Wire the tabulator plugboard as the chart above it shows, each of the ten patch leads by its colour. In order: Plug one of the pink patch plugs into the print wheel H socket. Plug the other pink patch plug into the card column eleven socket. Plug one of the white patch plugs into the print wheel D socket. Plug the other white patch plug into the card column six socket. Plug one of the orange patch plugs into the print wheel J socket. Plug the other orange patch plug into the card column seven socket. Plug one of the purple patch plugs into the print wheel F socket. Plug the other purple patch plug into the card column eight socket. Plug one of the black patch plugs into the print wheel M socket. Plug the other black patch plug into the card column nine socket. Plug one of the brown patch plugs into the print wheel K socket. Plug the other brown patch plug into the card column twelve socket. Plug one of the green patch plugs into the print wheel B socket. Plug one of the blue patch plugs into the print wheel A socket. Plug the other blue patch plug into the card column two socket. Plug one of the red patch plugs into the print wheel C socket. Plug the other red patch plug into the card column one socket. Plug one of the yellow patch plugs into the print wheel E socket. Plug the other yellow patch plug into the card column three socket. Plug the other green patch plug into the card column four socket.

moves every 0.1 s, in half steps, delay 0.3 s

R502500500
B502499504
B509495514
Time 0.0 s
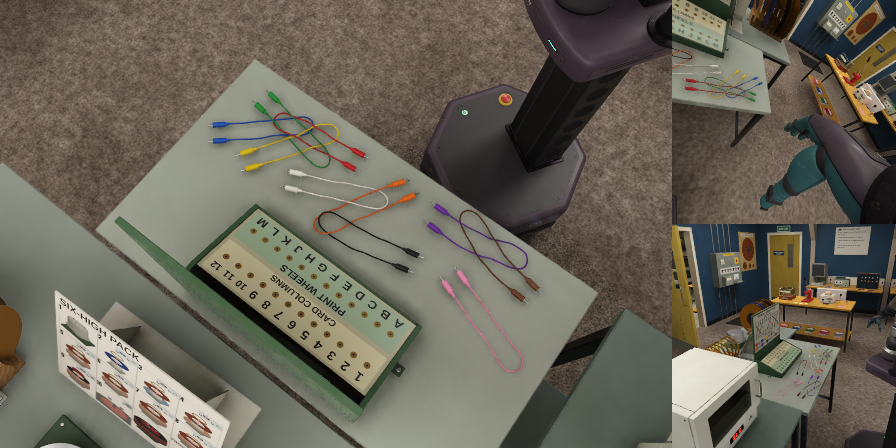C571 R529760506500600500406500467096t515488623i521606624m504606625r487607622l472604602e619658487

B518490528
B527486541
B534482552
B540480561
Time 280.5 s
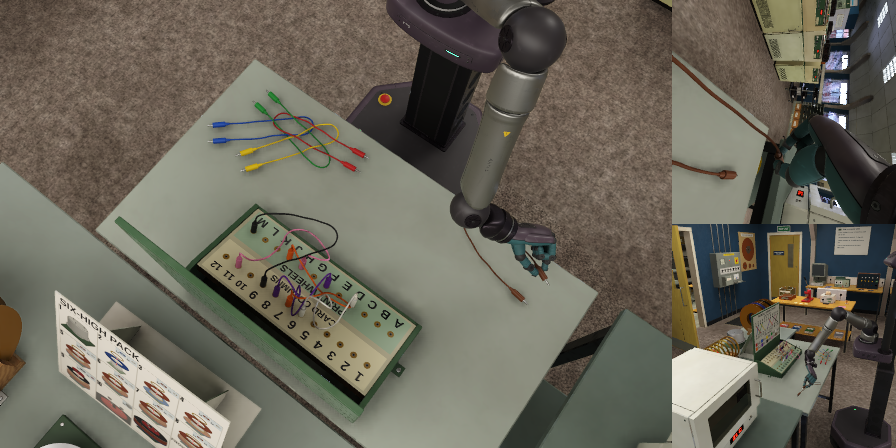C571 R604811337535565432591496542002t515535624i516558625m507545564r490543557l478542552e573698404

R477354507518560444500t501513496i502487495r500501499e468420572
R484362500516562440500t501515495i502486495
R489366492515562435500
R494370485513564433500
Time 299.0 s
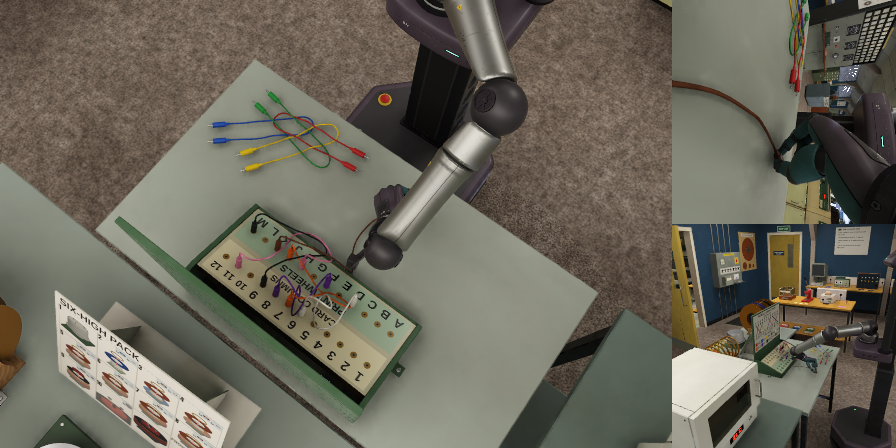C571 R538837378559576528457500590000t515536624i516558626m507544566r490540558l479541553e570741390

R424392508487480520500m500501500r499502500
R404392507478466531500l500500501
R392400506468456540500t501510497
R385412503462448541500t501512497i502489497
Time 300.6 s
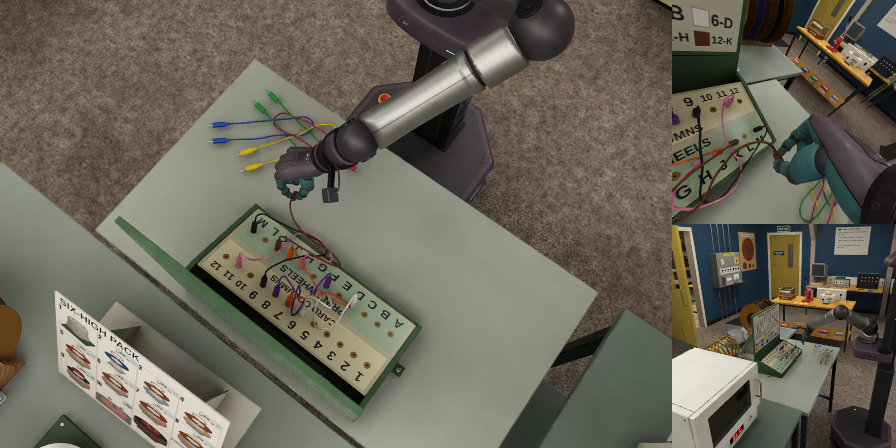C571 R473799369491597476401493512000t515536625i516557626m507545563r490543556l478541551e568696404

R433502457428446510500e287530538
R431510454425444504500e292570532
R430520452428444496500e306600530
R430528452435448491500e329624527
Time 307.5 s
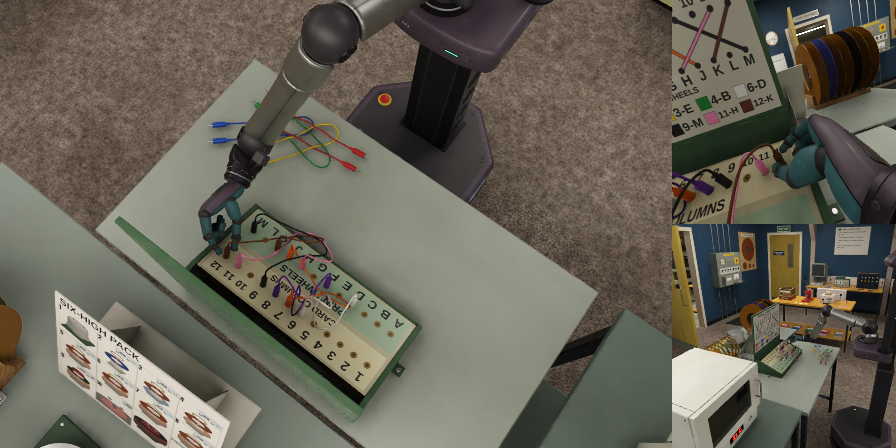C571 R441810346518545412411470466008t515531624i515563625m506544574r490540566l478539559e497723415

hold
hold
R502498500t500502499i500497499
R504498499t501506498i501494498m500500498r500501498l501501498
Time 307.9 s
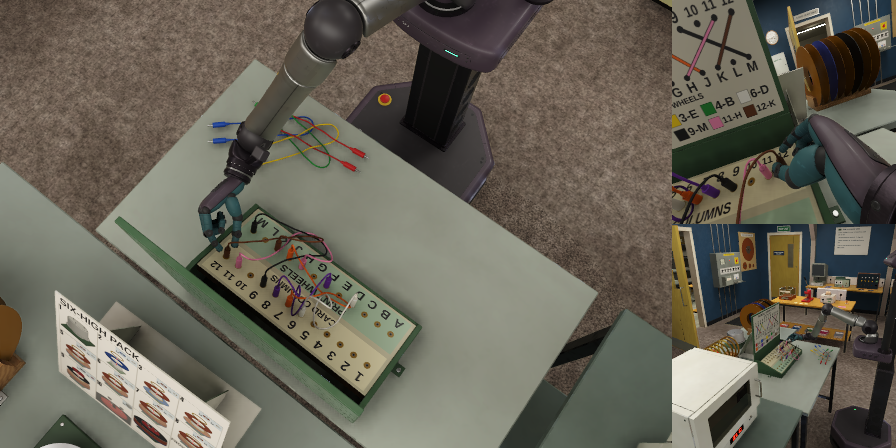C571 R442808347519545413411470465007t515531624i515563625m506544574r490540566l478539559e498721415

Rt500504500i500496500m500500501r499500500l501500500
Rt500502501m500500501r500500501
Ri500499501m500500501
Rt500503500i501496500
Rt500505500
Ri500496500
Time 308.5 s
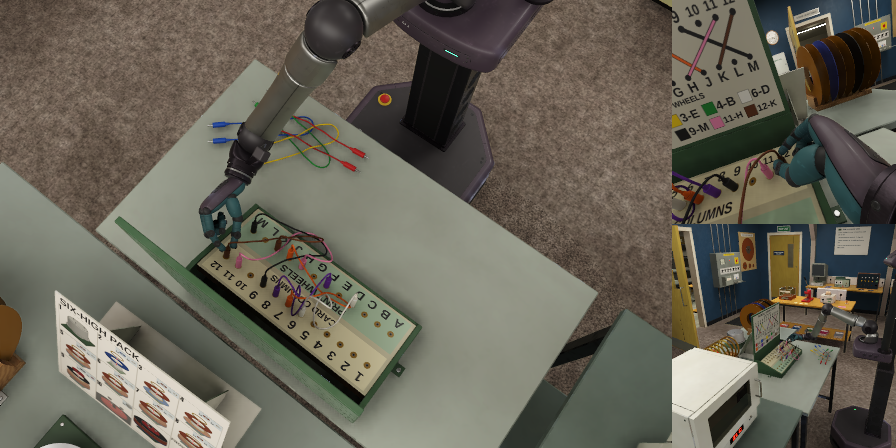C571 R442808346519545413411470465001t515535624i516559625m506543575r490540566l479539559e498721415

Rt500501500i500499500
Rt500504498i500495498m500500499r500500499l500500499
Rt500507497i501492497m500500497r500500497l500500497
R500500502t500509497i501492497
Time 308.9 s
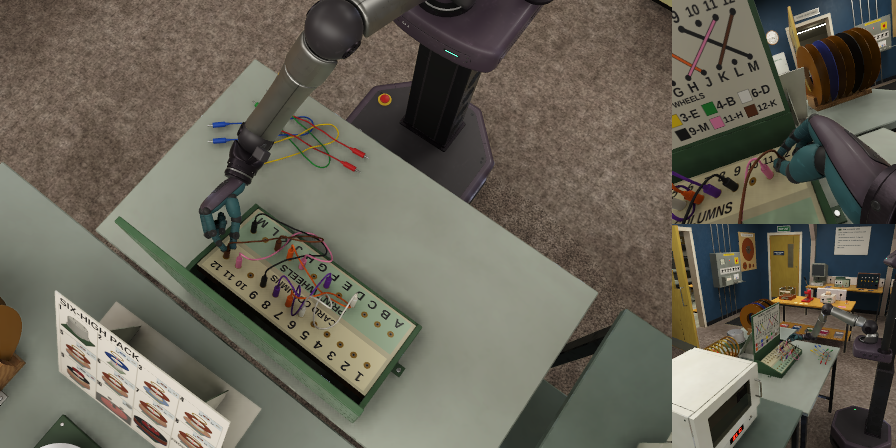C571 R442808346519545413411470465000t515537625i516556626m506543574r490540566l479539559e498721415

R499502504m500500497r500500497
R497508506500502502500m500500497r500500497l501501497
R497514506497502506500m500500497
R497518504497502510500m500500497r500500497
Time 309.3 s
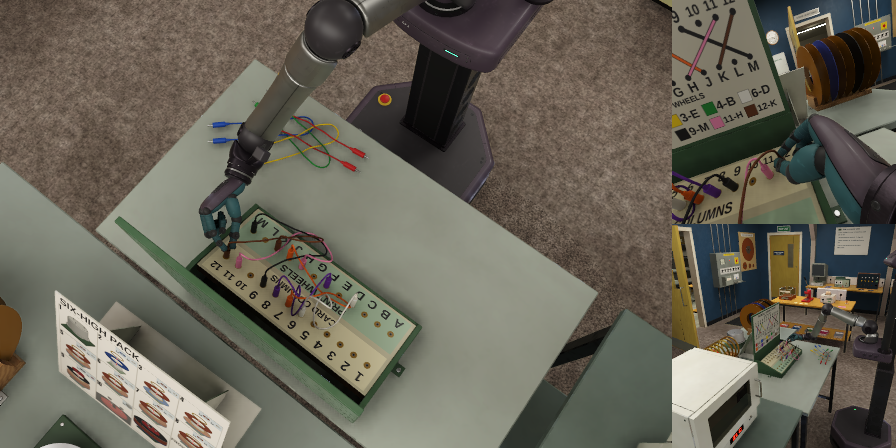C571 R442808346519545413411470465000t515538624i516555625m506544572r490540564l479539557e498721415

R498524500496502512500t500508498m500500497r500500497l500500498
R498526498496502512500
R500530498496502512500m500500497r499501498l500501498
R500530498497504510500
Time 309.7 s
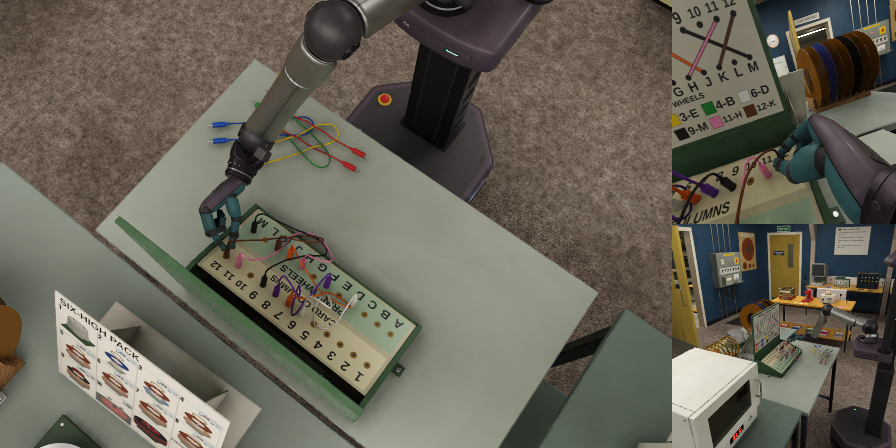C571 R442809347517544412412466467000t517538624i516555625m506544568r491540560l479540554e498723415

R502528500497502508500
Rm500501498r500501499l500501499
hold
R500524498504502499500
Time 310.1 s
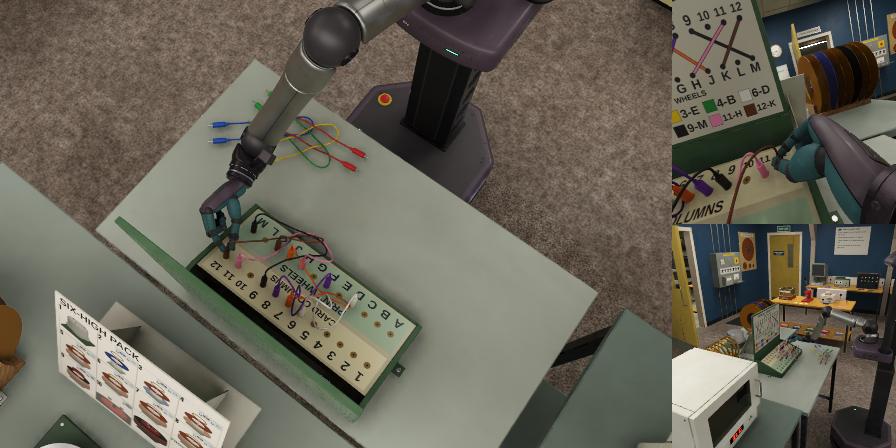C571 R441811347513541410414459469000t520539624i516555625m507544565r490541558l479541552e497727414

Rt495506498m500500501r500501500l500500501
hold
hold
R500506498510498489500
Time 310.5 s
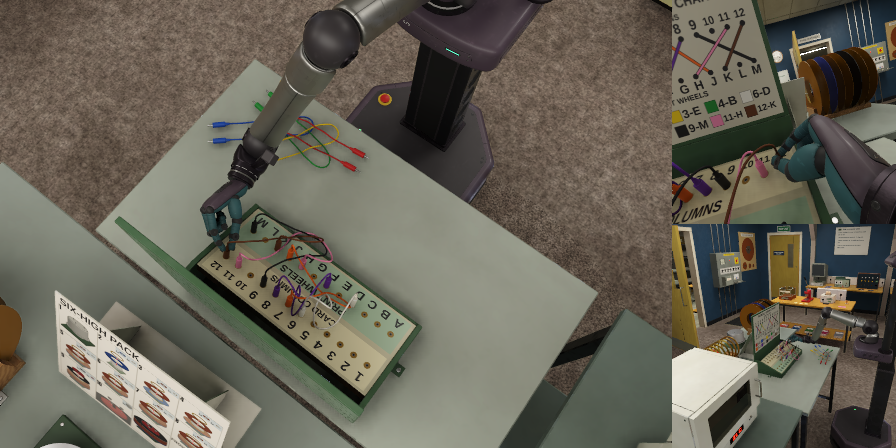C571 R441811347512540409415457470000t521539624i516556625m507545564r490542557l478542551e497728414

R502490500512498483500
R502488500510498485500
Rt498505498i501494498
Rt501502499i501498499
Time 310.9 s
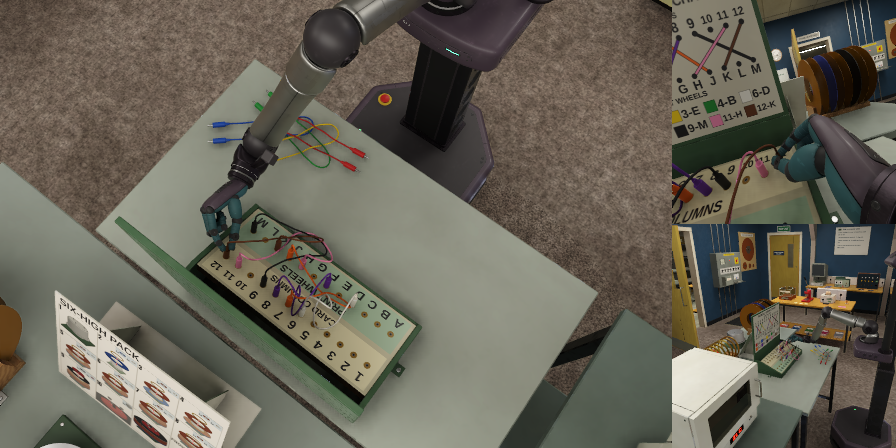C571 R441811347514542410413461468000t519539624i516556625m507545565r490542557l478542552e497726414

R502494502500500498500t502500500i500501500
Rt502497500i500503500
Rt501496500i499505500
Rt499492500i499508500m500500502r500499504l500499502
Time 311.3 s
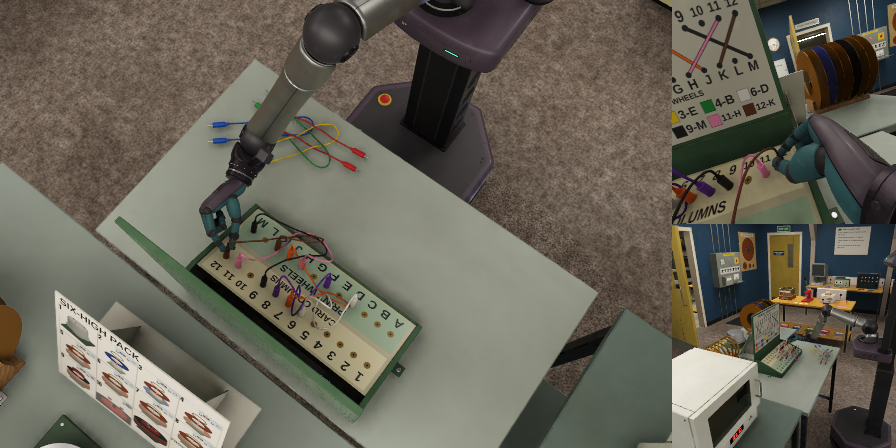C571 R441810347516544412412465467000t519538624i516557625m507545565r490542557l478542552e497723415

Rt497493500i499506500m500499507l501497503
Rt496496500l500499503
Rm500501504r500500502
Rm500500502r500500502l500500502
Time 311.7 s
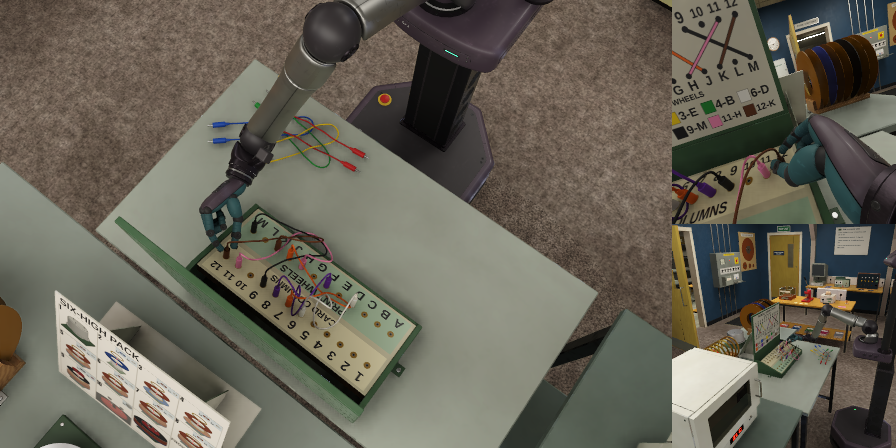C571 R442810347516544412412466467008t518531624i515564625m507544567r490541560l478540554e498723415

Rm500500502r500500502
Rr500500502
Rm499500502r500500502l501500502
Rr500500502
hold
R499496506r500499501l500500501
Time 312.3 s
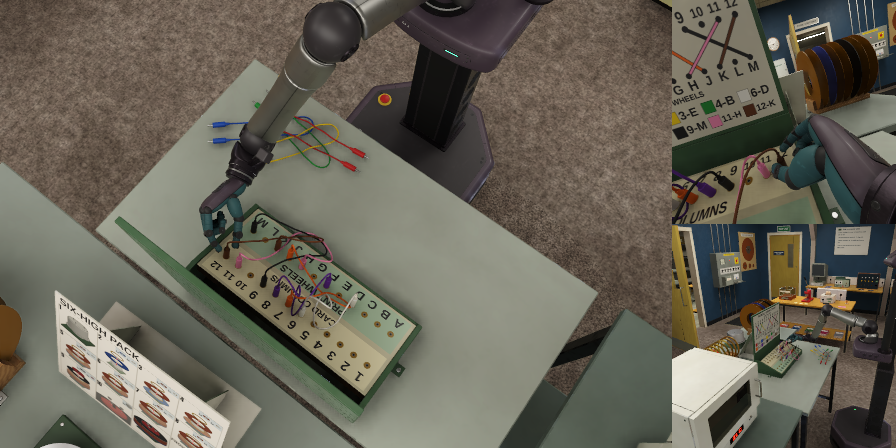C571 R442810347516544412412466467010t515529624i515565625m506544574r490541564l479539558e498723415

R500490516r500499501
R499480538502500500500
R499466566508504499500
R498456589521510497500
R498450605541520493500e548386519
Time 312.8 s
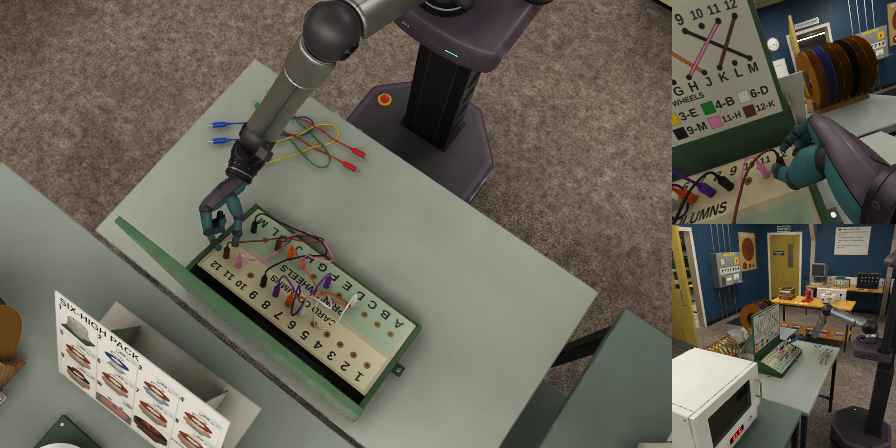C571 R441809349516544412412466467010t515529624i515565625m506544574r490540566l479539559e497721415

R495452614558524490500e568370521
R492456622568524487500
R484462633570516487500
R477468644568502491500
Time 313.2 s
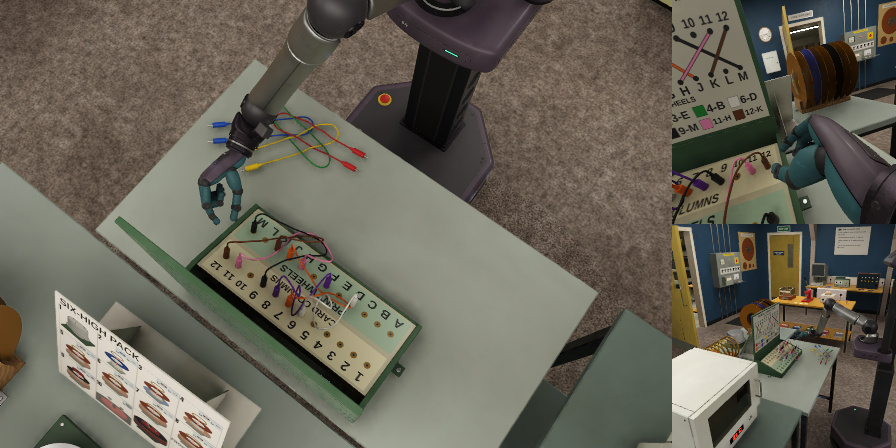C571 R441802364510559420408474469010t515529624i515565625m506544574r490540566l479539559e503705419

R469474653557486498500
R463478658544470506500e480466560
R463486654531458512500e461492553
R464492647518450517500
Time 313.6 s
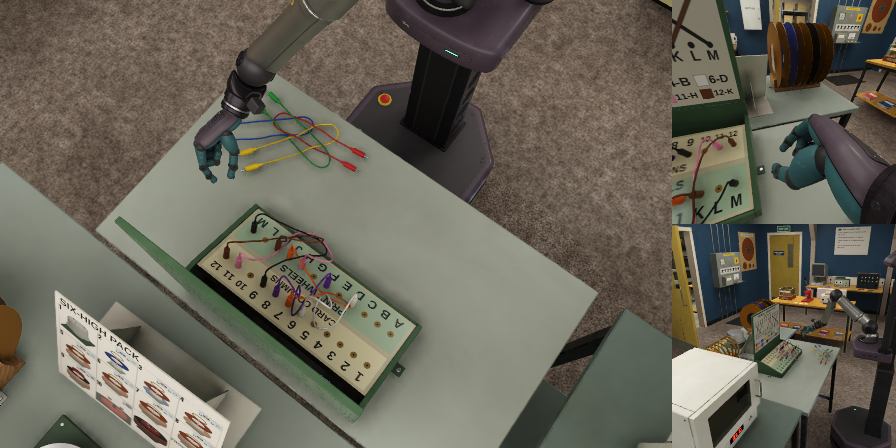C571 R438798387511584447406491466010t515529624i515565625m506544574r490540566l479539559e510688428

R468496631508450517500
R473500611502458516500
R480502586498470512500
R486500561497482508500
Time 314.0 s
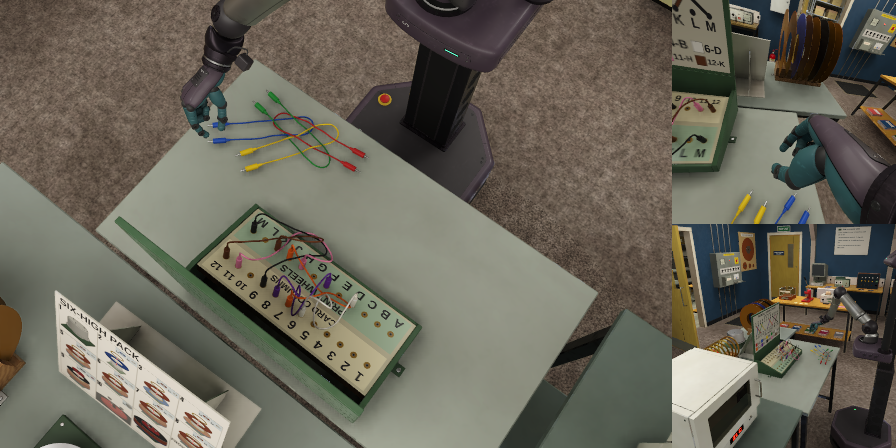C571 R432796412515591462418490443010t515529624i515565625m506544574r490540566l479539559e502688437

R493500537497490504500
hold
hold
hold
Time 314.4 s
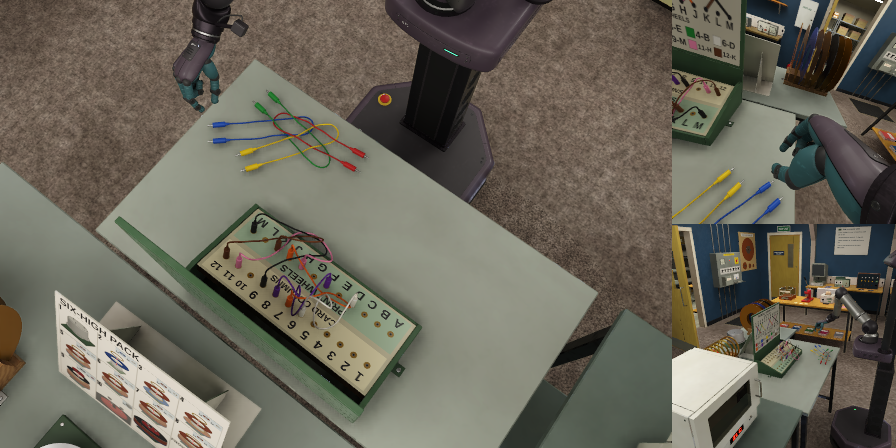C571 R429796424515592463428485433010t515529624i515565625m506544574r490540566l479539559e495691443

hold
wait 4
B499503500
B497510500
B494522500
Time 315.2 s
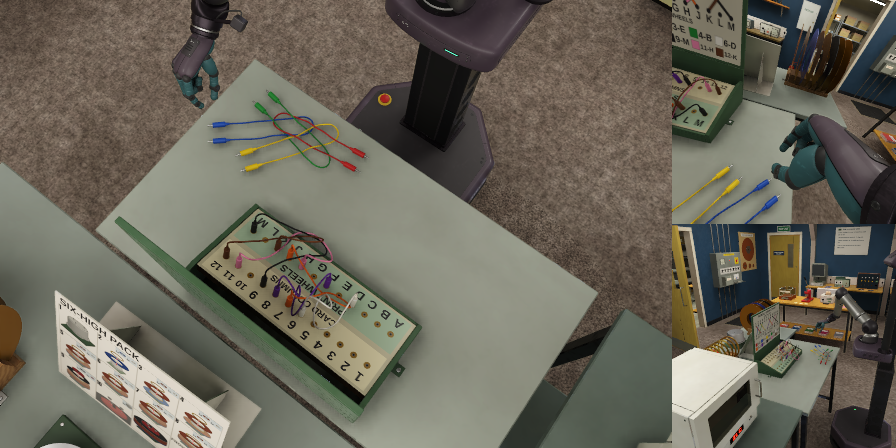C571 R428796425515592463428485432010t515529624i515565625m506544574r490540566l479539559e495691443

B491533500
B488543500
B485551500
B484557500
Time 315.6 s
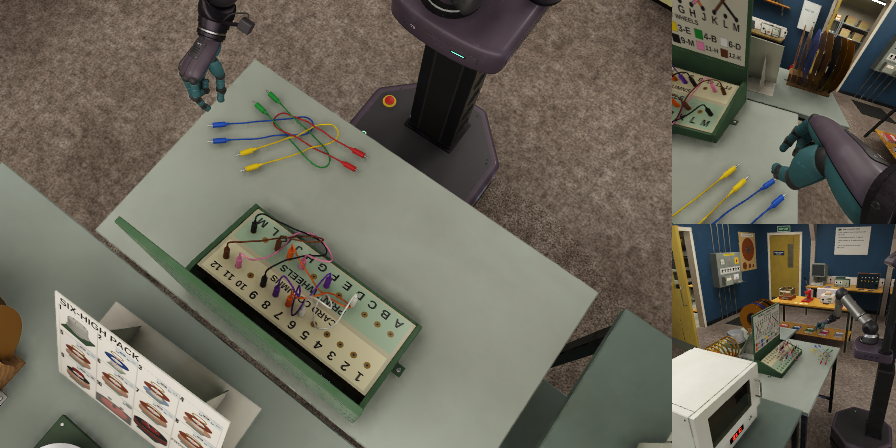C571 R436797422516592463428485432010t515529624i515565625m506544574r490540566l479539559e503691440

B483561500
B483562500
B483561500
B483559500
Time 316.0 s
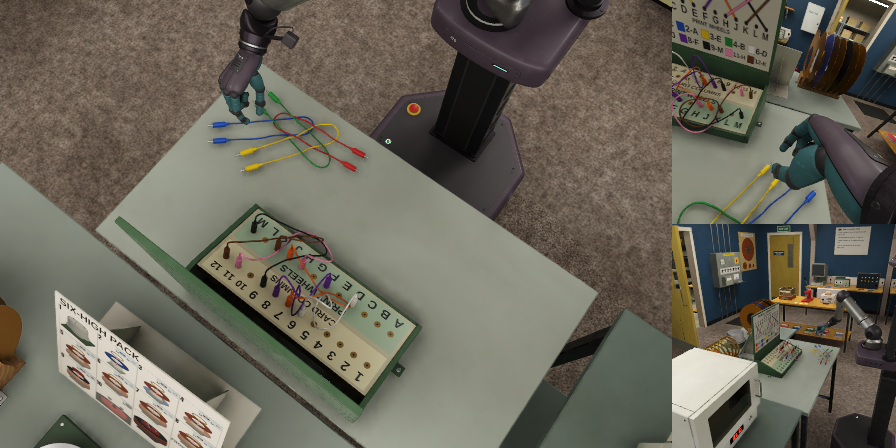C571 R460796413515592463428485432010t515529624i515565625m506544574r490540566l479539559e527691431

B484554500
B487547500
B490538500
B492528500
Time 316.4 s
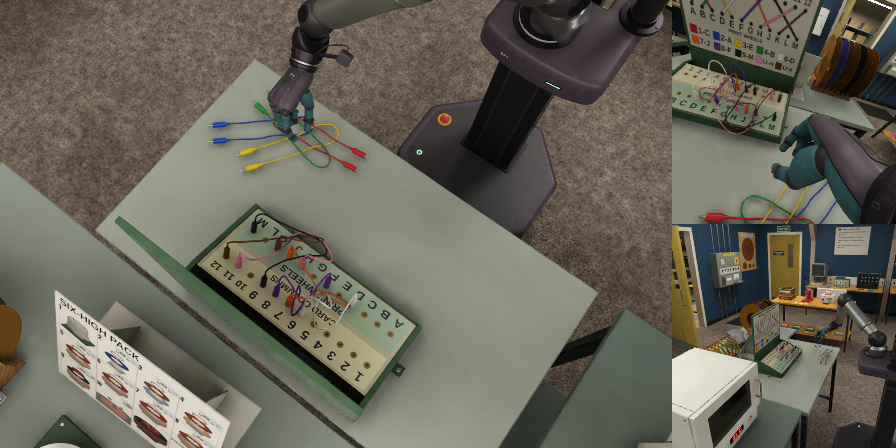C571 R486796403515592463428485432010t515529624i515565625m506544574r490540566l479539559e552691422

B495517500
hold
hold
hold
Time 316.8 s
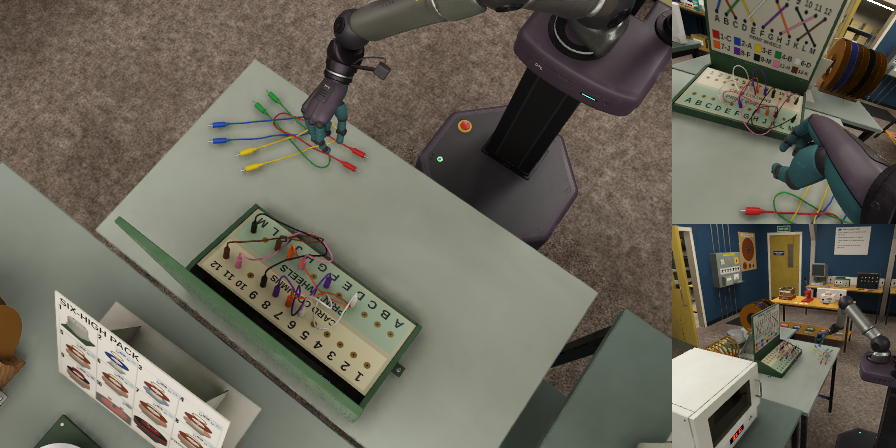C571 R499796398515592463428485432010t515529624i515565625m506544574r490540566l479539559e565692417

hold
hold
hold
R502498500
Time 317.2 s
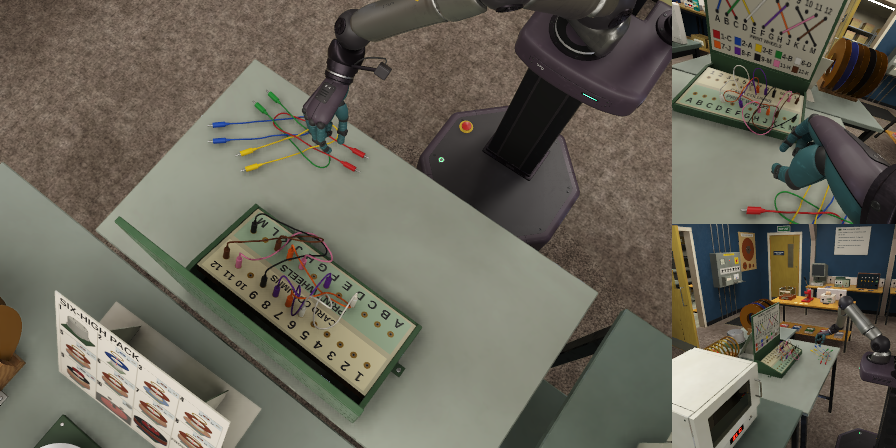C571 R498797398516592463428485432010t515529624i515565625m506544574r490540566l479539559e564691417

hold
hold
R497500508499496504500
R490504513498492512500
R483508524497484524500
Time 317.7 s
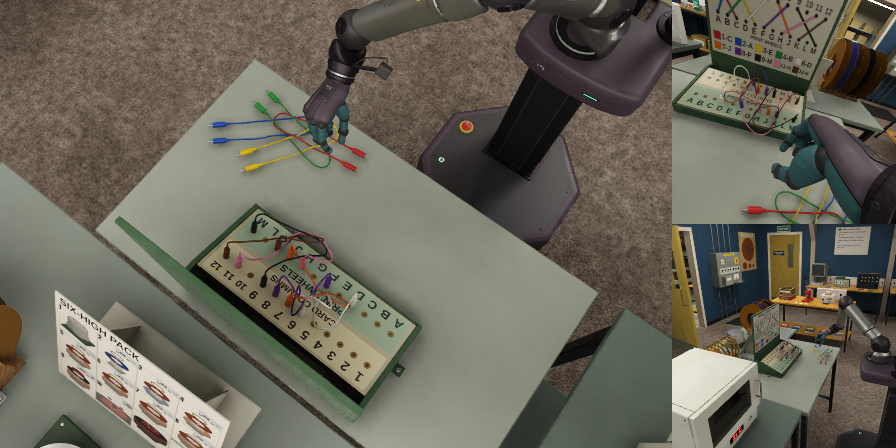C571 R498796398515592463428485432010t515529624i515565625m506544574r490540566l479539559e565691417

R475514533495476538500
R468518542495468554500
R461522549497466566500
R456528555502472577500
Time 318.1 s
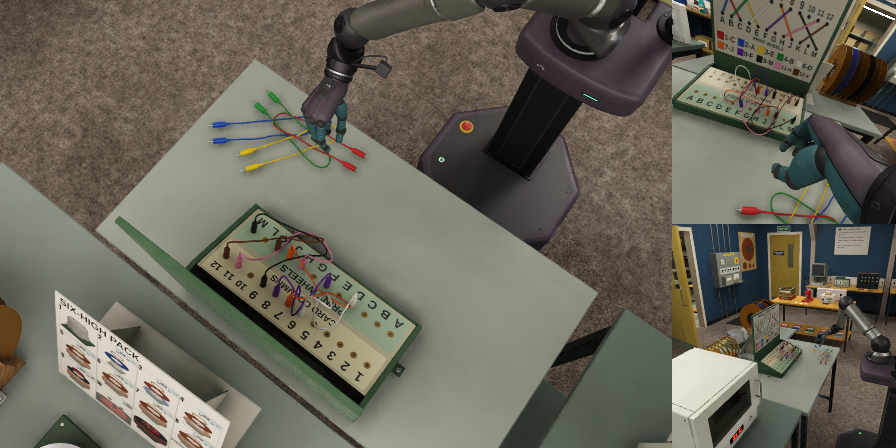C571 R496797400510592463433479428010t515529624i515565625m506544574r490540566l479539559e562694419

R454532558507482582500
R452536560517494583500
R450538560528506580500
R448542558538520574500
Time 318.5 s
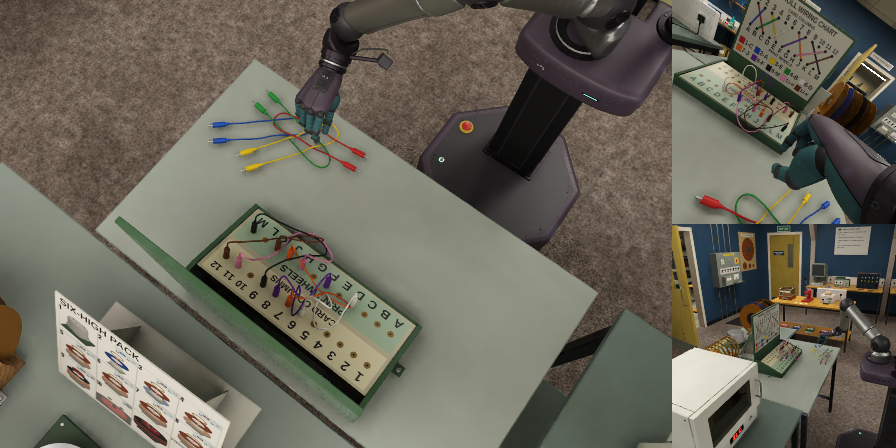C571 R488801408483591462459458419010t515529624i515565625m506544574r490540566l479539559e554700425

R446544555548530565500
R442546555556538552500
R438550556561544539500
R434554556560552518500
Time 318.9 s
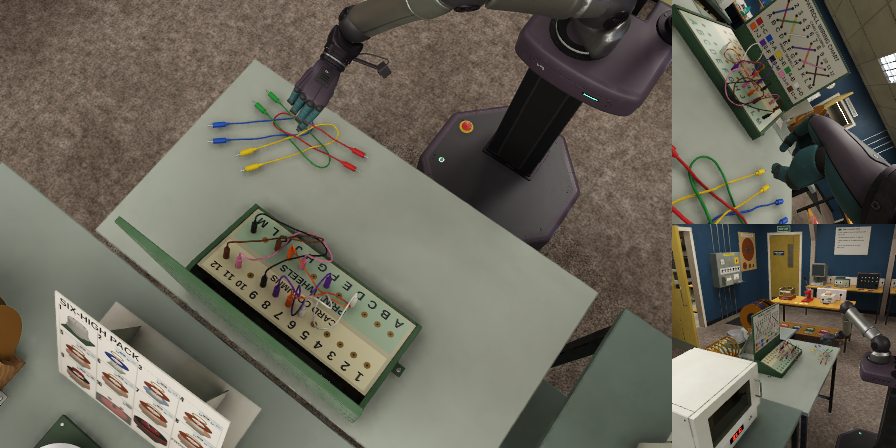C571 R478808418443579477475457413010t515529624i515565625m506544574r490540566l479539559e551706425

R430558555556558502500
R430560553540562487500
R433562551525560479500
R446564543513548482500
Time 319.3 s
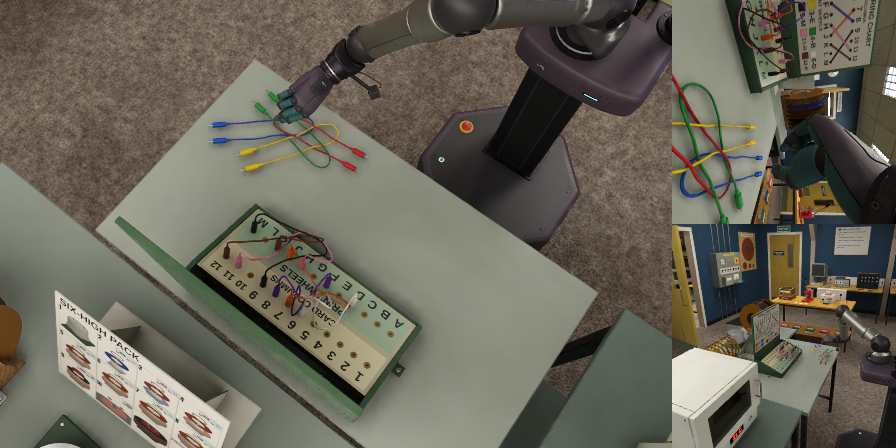C571 R466816429428567518459480411010t515529624i515565625m506544574r490540566l479539559e552713414

R459564535506534485500
R475554521501520492500
R486540512
R495522505
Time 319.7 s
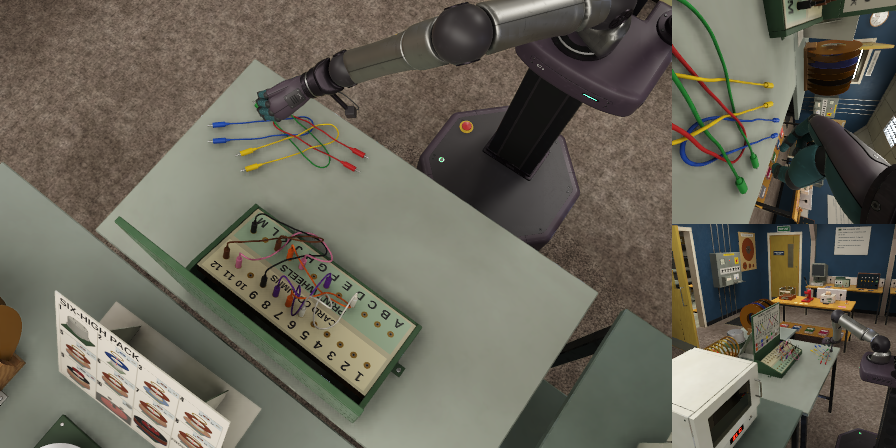C571 R456827439445569548433498426010t515529624i515565625m506544574r490540566l479539559e551723410

hold
hold
hold
R502508500500496498500
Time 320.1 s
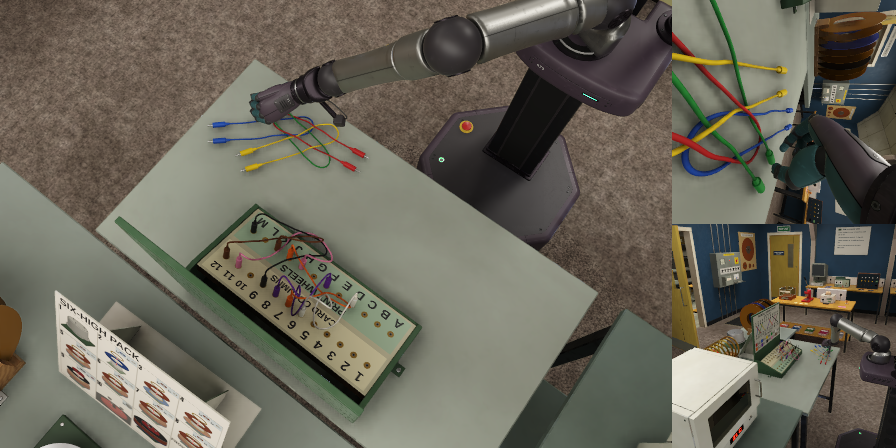C571 R454833441450570551428500431010t515529624i515565625m506544574r490540566l479539559e549728411

R502518502498492498500
R504522503
R502518502
R502510500
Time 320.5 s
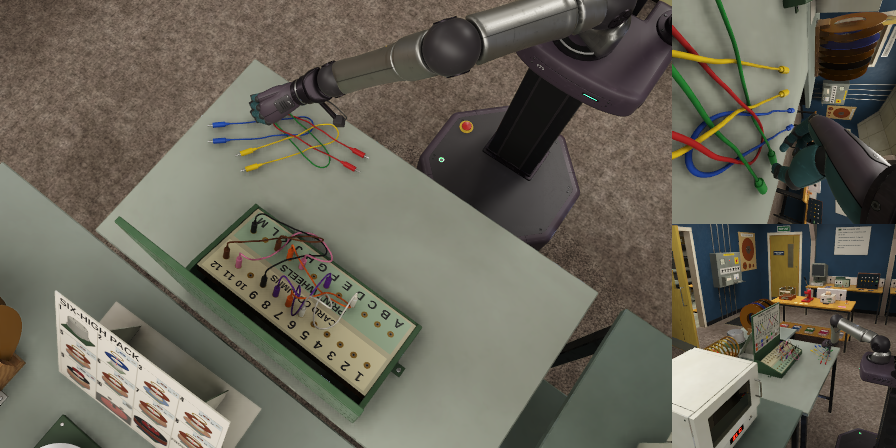C571 R453835441450570551429500429010t515529624i515565625m506544574r490540566l479539559e549729412

hold
hold
Rt500505500i500496500
hold
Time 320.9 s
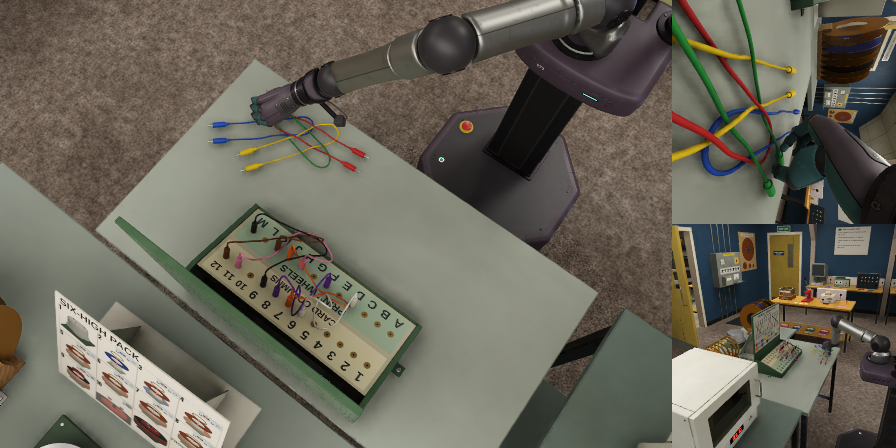C571 R454837441449571549431500428010t515529624i515565625m506544574r490540566l479539559e548730413

Rt500505500i500496500
Rt500505500i500495500
Rt501505500
Rt501505500i501494500
Rt501504498i501495498
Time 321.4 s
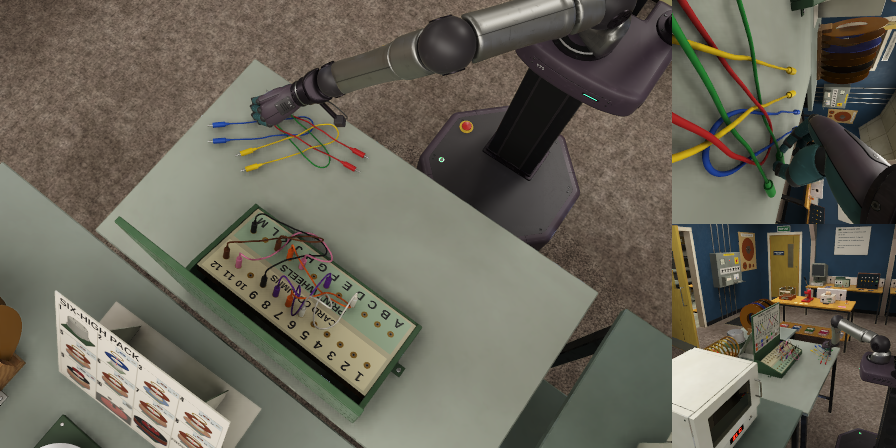C571 R453837441449571549431500428004t515534624i515562625m506544574r490540566l479539559e548730413

Rt501509496i502489496m500500498r500500498l500500498
Rt502515494i503484494m500500497r500500497
Rt501511496i502489496l501500497
Rt501512496i502488496m500500497r500500497
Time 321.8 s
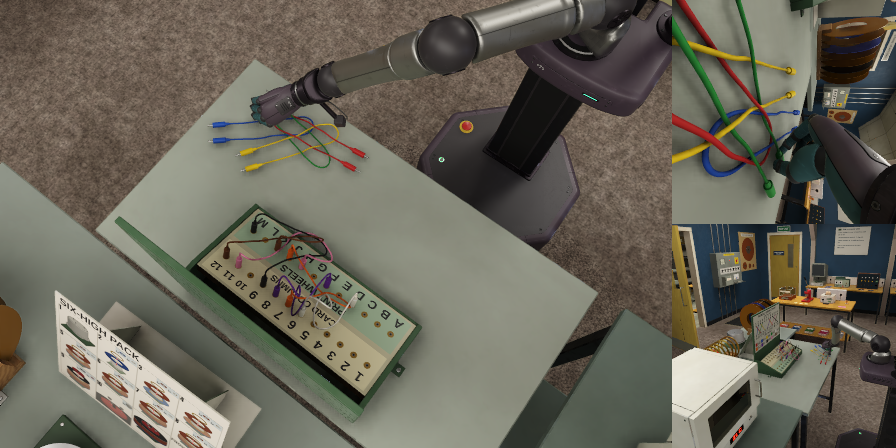C571 R453837441449571549431500428001t515536625i516560626m506544574r490540566l479539559e548730413

Rt501513496i502487495m500500497r500500497l501501498
Rt501515495i502485494m500500497r500500497l501501498
Rm500500497r500500497l500500498
Rt501512496i502488496m500500497l500500498
